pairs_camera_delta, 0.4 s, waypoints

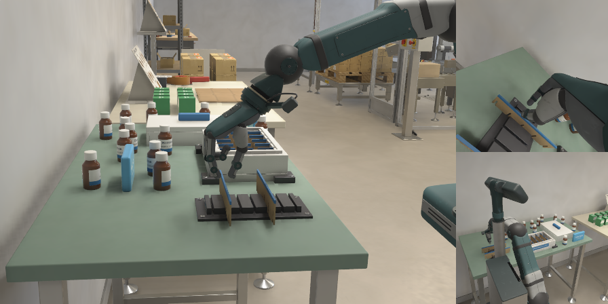R -6 38 1024, -2 96 27, -99 2 -15, 4, tips 15 33 124, 15 61 126, 6 44 74. Base. Camera 393, 2 -97 -26

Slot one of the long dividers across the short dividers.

position x=+4 y=+31 z=+24 rotation rx=-0.7 ry=+1.8 rz=+0.2 grip=-4 thumb thumb_x=+0 thumb_y=+5 thumb_z=+0 index index_x=+1 index_y=-6 index_z=+0 middle middle_x=+0 middle_y=+0 middle_z=+0
